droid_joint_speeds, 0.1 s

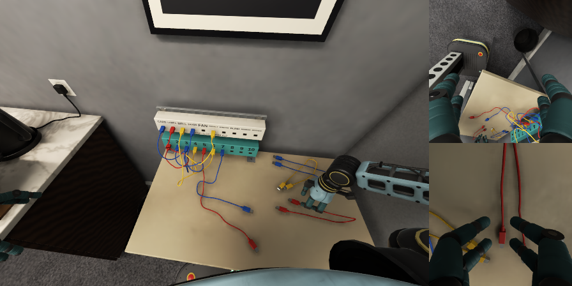R joints 48 96 -89 123 69 -55 -116, 285 -405 835, -1 -1 -100, -86 51 0, 27, tips 19 -22 131, 19 21 131, -19 21 132, -19 -21 131. L joints 74 114 -80 119 109 -79 -167, 303 439 1021, 5 -26 -96, 99 16 1, 112, tips 19 66 131, 19 -66 131, -19 -66 131, -19 66 131. Torso joints 752. Base. Camera 127 -13 1447, 63 -11 -77, -17 -99 0

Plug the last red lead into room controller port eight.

[-0.07, 0.06, -0.08, 0.18, -0.45, 0.16, 0.40, 0.79, 0.000, 0.030, 0.000, 0.000, -0.024, 0.000, 0.000, -0.034, -0.001, 0.000, 0.036, -0.001, 0.00, 0.00, 0.00, 0.00, 0.00, 0.00, 0.00, 0.00, 0.000, 0.000, 0.000, 0.000, 0.000, 0.000, 0.000, 0.000, 0.000, 0.000, 0.000, 0.000, 0.000, 0.000, 0.000, 0.00]
